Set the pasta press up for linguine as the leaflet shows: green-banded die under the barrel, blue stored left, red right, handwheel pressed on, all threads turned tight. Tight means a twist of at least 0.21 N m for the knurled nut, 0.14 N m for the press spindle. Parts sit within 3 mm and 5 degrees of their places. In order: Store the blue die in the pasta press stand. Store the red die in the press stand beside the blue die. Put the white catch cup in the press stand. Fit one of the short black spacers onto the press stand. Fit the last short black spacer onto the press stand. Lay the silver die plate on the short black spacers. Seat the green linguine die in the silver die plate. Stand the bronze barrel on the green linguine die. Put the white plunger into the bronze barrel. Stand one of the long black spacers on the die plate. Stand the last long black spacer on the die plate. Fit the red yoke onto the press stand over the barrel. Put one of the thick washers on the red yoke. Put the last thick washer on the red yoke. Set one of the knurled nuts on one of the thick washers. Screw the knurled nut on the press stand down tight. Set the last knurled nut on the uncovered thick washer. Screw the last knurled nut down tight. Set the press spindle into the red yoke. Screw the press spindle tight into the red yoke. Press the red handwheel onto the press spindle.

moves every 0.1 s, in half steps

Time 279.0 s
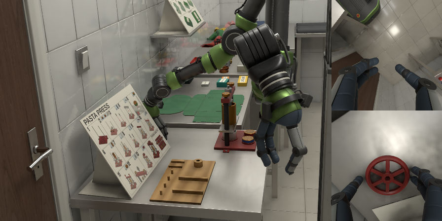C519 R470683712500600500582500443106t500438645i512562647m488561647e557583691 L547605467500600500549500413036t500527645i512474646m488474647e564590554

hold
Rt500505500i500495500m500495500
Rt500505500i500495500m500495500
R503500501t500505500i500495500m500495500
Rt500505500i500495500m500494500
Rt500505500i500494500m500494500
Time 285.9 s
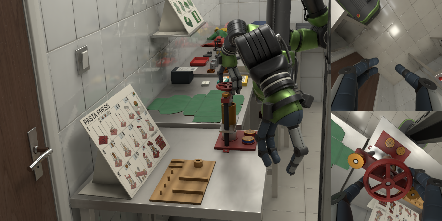C519 R550632694500600499542499409076t500454644i512546646m488548646e642584691 L548605467500600500549500413036t500527645i512474646m488474647e564590554

Rt500550485i500462494m500460493
hold
Rt500543486i500469495m500464494
hold
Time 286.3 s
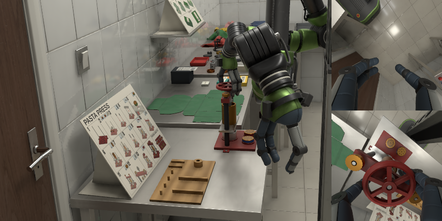C519 R550633694500600499543499410070t500457643i512543645m488546645e643584691 L547604467500600500549500413036t500527645i512474646m488474647e564590553

hold
R497492497
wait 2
Rt500534492i500476497m500473497
Rt500512499i500492500m500490500
Rt500499500i500500501m500500501
Rt500498500i500501501m500501501
Rt500499500i500502500m500502500
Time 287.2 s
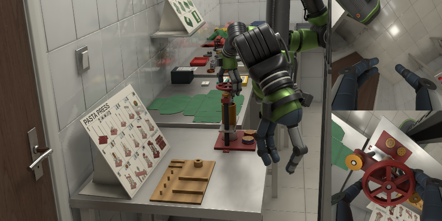C519 R550633694500600499543499410077t500453643i512546646m488548646e643584691 L548604467500600500549500413036t500527645i512474646m488474647e564590553

Rt500499500i500502500m500503500
Rt500490501i500511500m500511500
Rt500483501i500517500m500517500
Rt500484501i500517499m500513500
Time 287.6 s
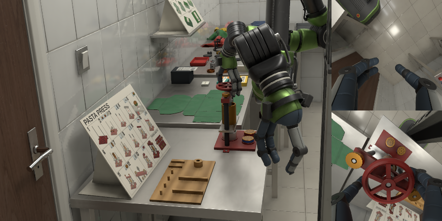C519 R549632693500600499543499410095t500444644i512555647m488558647e642584691 L547605467500600500549500413036t500527645i512474646m488474647e564590553

Rt500493501i500506500m500503500
Rt500501501i500499500m500497500
Rm500496500
hold
hold
Ri500499500
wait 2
R503490501
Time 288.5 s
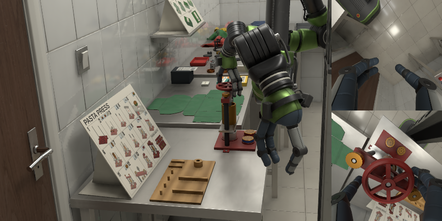C519 R549632693500600499543499410105t500438646i512560646m488560646e642584691 L547605467500600500549500413036t500527645i512474646m488474647e564590554

R503482501
R500476500
R500476500
R501480502
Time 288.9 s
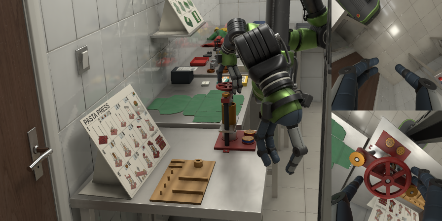C519 R549629693500600499543499410105t500438646i512560646m488560646e642584691 L547605467500600500549500413036t500527645i512474646m488474647e564590554

hold
hold
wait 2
Rt500505500i500494500m500494500
hold
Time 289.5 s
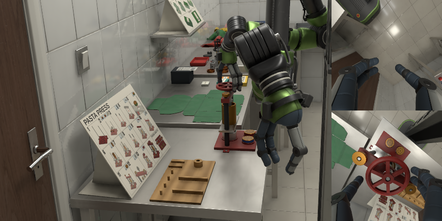C519 R550627693500600499543499410103t500439646i512559646m488559646e642584691 L547605467500600500549500413036t500527645i512474646m488474647e564590554

Rm500494500
Rt500505500i500494500m500494500
Rt500505500i500494500m500499500
Rt500505500i500499500
